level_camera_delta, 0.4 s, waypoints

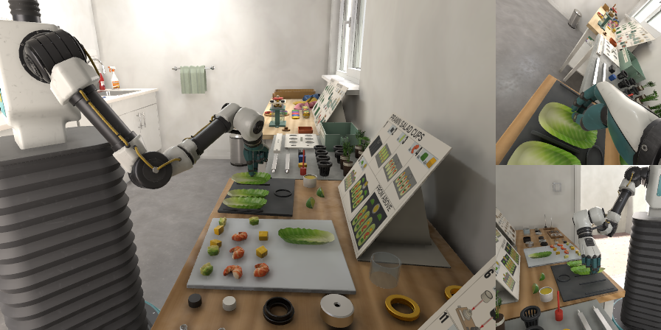R 6 375 1033, 0 100 0, 19 0 98, 0, tips 15 42 124, 24 54 125, 6 54 125, -10 42 56, -22 42 51. Base. Camera 434, -1 32 95, 100 2 0

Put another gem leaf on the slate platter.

R500529501500500500500t501509497i498495498m500496498r500501500l500500500 B500500500
